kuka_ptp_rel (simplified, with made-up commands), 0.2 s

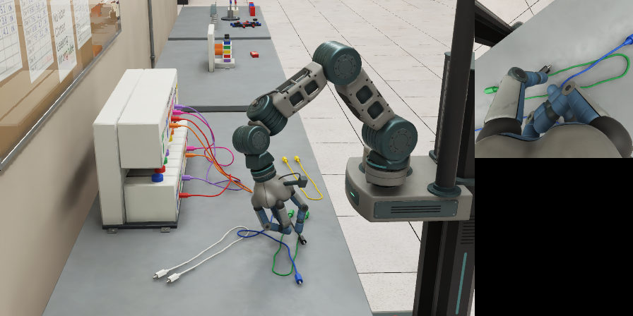R joints -74 58 31 102 -21 64 21, 389 310 34, -35 6 -94, 92 23 -32, 6, tips 0 -29 157, -23 0 94, 0 -4 147, 16 0 122. Torso joints 575. Base. Camera 565 1698 789, -3 -93 -37, -100 4 -1

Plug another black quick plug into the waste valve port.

PTP_REL {A1 -0.38, A2 -0.07, A3 1.08, A4 0.69, A5 1.65, A6 -2.26, A7 -1.08}
GRIP(6.1)
